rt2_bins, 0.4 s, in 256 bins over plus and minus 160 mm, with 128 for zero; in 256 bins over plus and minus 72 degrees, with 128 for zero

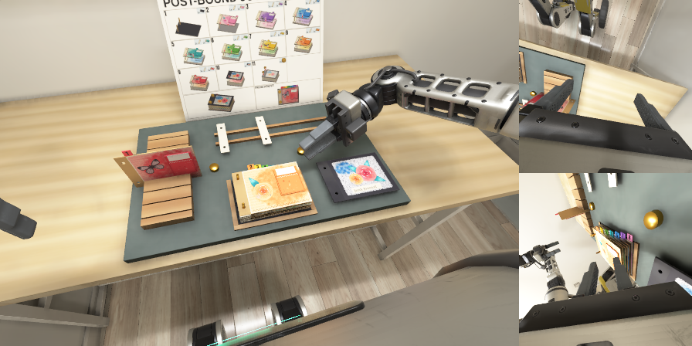R 399 -206 877, -25 88 -41, 2 -42 -91, 28. L 280 269 1000, 0 0 -100, 0 100 0, 110. Base. Head -15 54. Camera 110 -20 1246, 56 -15 -81, -26 -96 0

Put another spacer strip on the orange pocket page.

0 186 149 130 72 116 121 190 128 128 128 128 128 128 0 128 128 128 128 128
